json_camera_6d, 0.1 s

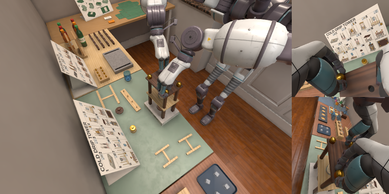R 88 -163 763, 4 57 82, 10 82 -57, 14, tips 20 41 152, 33 76 154, 8 73 153. L 100 -32 670, 5 58 81, 70 -60 39, 15, tips 23 -40 153, 33 -75 154, 8 -75 154. Base. Camera 861, -4 -58 -82
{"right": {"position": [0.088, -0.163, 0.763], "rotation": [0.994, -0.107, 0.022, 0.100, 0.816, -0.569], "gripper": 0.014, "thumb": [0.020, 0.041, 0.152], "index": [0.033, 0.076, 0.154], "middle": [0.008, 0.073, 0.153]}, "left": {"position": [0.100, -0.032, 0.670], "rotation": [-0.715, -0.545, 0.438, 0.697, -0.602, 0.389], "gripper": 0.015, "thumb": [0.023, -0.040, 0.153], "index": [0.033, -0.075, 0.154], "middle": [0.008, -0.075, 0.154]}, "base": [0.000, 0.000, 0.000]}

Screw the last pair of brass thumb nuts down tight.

{"right": {"position": [0.089, -0.163, 0.760], "rotation": [0.977, 0.155, -0.148, -0.212, 0.805, -0.554], "gripper": 0.000, "thumb": [0.025, 0.068, 0.142], "index": [0.031, 0.062, 0.149], "middle": [0.008, 0.064, 0.149]}, "left": {"position": [0.100, -0.033, 0.668], "rotation": [-0.465, -0.715, 0.523, 0.885, -0.399, 0.242], "gripper": 0.000, "thumb": [0.024, -0.068, 0.142], "index": [0.031, -0.062, 0.149], "middle": [0.008, -0.062, 0.147]}, "base": [0.000, 0.000, 0.000]}
